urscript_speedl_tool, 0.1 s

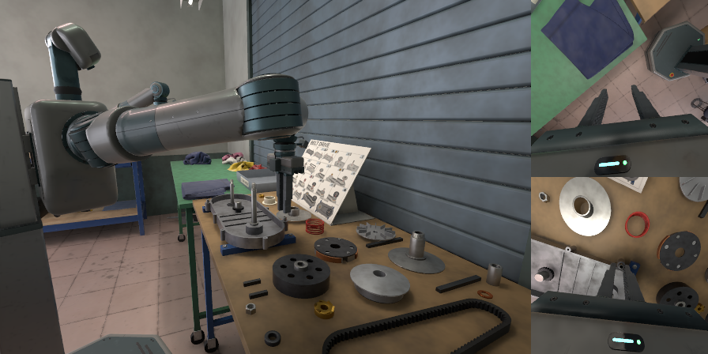R 57 275 811, 0 100 0, 54 0 -84, 19. L -509 123 1366, 0 100 0, -17 0 -99, 56. Base. Camera 1188, 0 21 98, 100 1 0

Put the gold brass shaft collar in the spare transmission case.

speedl(in_tool([0.074, -0.201, -0.004, 0.00, 0.00, 0.00]), a=5) # right
rq_move(210) # right
speedl(in_tool([0.000, 0.000, 0.000, 0.00, 0.00, 0.00]), a=5) # left
rq_move(144) # left
set_base([0.000, 0.000, 0.00])
